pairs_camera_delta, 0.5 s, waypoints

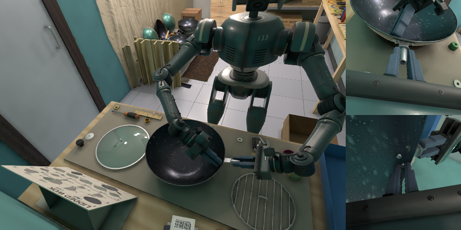R 175 184 724, 76 63 -18, 52 -75 -41, 7. L 243 178 708, -79 12 60, 39 -67 64, 14. Base. Camera 748, -10 -71 -69

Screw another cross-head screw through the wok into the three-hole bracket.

R: position x=+2 y=+3 z=+0 rotation rx=+43.2 ry=+31.7 rz=-2.1 grip=-1 | L: position x=-1 y=-1 z=+2 rotation rx=+0.4 ry=+0.1 rz=+0.3 grip=-14 | base forward=+0 left=+0 turn_left=+0.0
